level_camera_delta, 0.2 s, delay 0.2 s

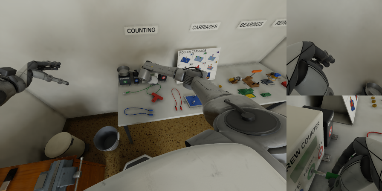R 77 641 676, -17 88 45, 98 14 11, 2, tips 18 38 122, 19 63 124, 7 48 68, -11 46 60. L -392 289 371, 51 63 59, 60 24 -77, 104, tips 9 10 133, 25 -112 135, 7 -113 135, -11 -113 131. Base. Camera 677, 0 78 63, 100 0 0

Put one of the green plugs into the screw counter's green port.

R498500506500500500498t500507498i501494497m500500500r500499501 L500500500500500500500 B500500500
